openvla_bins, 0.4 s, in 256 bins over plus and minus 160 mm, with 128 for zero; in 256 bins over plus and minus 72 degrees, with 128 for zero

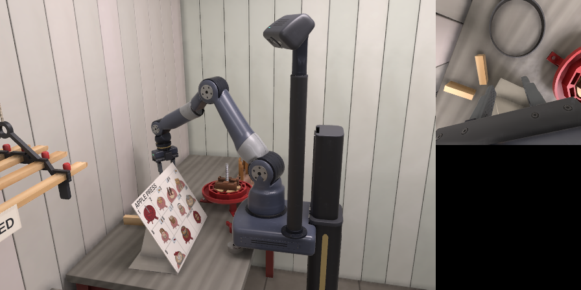R -232 132 1709, 9 95 29, 84 -23 49, 51. Base. Camera 817, -3 -95 -31

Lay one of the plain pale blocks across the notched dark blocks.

75 170 128 131 149 139 117 128 128 128
